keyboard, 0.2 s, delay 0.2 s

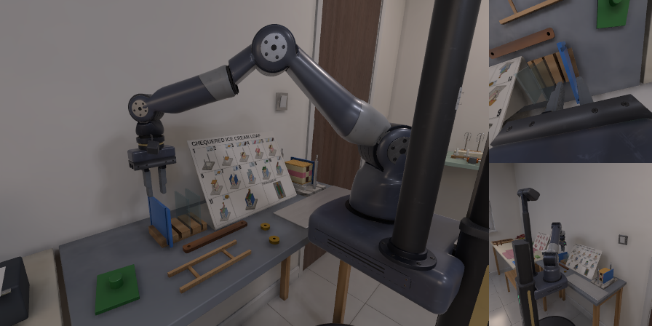R -245 236 602, 1 100 1, -75 1 -66, 26. Base. Camera 385, 0 25 97, 100 0 0

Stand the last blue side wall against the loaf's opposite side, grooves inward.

> f10
